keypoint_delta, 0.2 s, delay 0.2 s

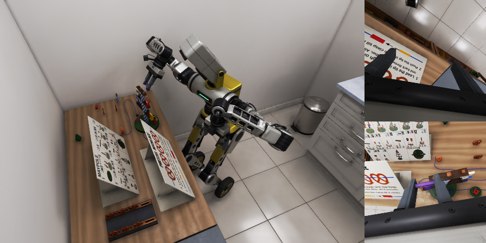R -204 785 1058, -53 77 -35, -55 1 83, 33. L 150 833 687, 0 100 0, 66 0 -75, 110. Base. Camera 1147, 0 72 70, 100 1 0

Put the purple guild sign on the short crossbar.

R498493522500501506509501488 L500500500500500500500500500 B500500500
